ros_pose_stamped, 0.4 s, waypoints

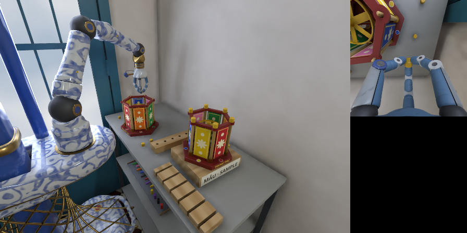R 492 238 188, 0 3 -100, 50 86 3, 12, tips 0 -14 146, 12 6 146, -13 7 146. Base. Camera 55 -745 542, 52 72 -46, 81 -58 2
pose: {position: {x: 0.4920, y: 0.2383, z: 0.1882}, orientation: {x: -0.261, y: -0.965, z: -0.017, w: 0.002}}
gripper: {position: 0.0124}
thumb: {thumb_x: 0.0000, thumb_y: -0.0143, thumb_z: 0.1456}
index: {index_x: 0.0116, index_y: 0.0063, index_z: 0.1456}
middle: {middle_x: -0.0132, middle_y: 0.0073, middle_z: 0.1456}
base: {forward: 0.0000, left: 0.0000, turn_left: 0.000}

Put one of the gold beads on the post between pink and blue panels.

pose: {position: {x: 0.4822, y: 0.1751, z: 0.2238}, orientation: {x: -0.373, y: -0.928, z: -0.002, w: 0.002}}
gripper: {position: 0.0003}
thumb: {thumb_x: 0.0000, thumb_y: -0.0066, thumb_z: 0.1417}
index: {index_x: 0.0012, index_y: 0.0003, index_z: 0.1393}
middle: {middle_x: -0.0026, middle_y: 0.0019, middle_z: 0.1398}
base: {forward: 0.0000, left: 0.0001, turn_left: 0.000}
